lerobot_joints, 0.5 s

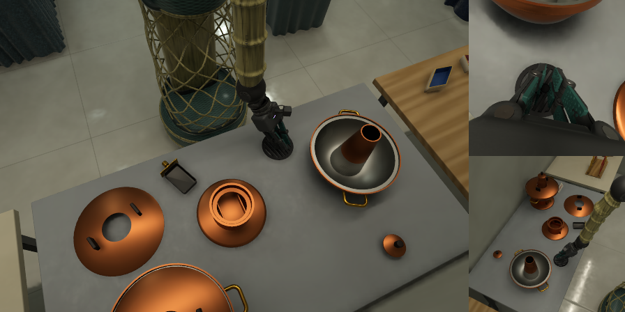R joints 124 -19 9 113 -18 28 -171, 725 40 39, 50 31 -81, 52 -85 0, 15. Torso joints 683. Base. Camera 1075 -312 882, -39 20 -90, 42 91 2
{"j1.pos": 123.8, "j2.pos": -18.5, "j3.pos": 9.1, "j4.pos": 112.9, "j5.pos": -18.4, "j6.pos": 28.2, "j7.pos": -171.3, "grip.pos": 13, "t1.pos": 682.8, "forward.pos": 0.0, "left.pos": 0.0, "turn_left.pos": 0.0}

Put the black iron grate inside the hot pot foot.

{"j1.pos": 129.3, "j2.pos": -17.6, "j3.pos": 10.1, "j4.pos": 115.0, "j5.pos": -17.8, "j6.pos": 24.9, "j7.pos": -169.7, "grip.pos": 0, "t1.pos": 683.9, "forward.pos": 0.0, "left.pos": 0.0, "turn_left.pos": 0.0}
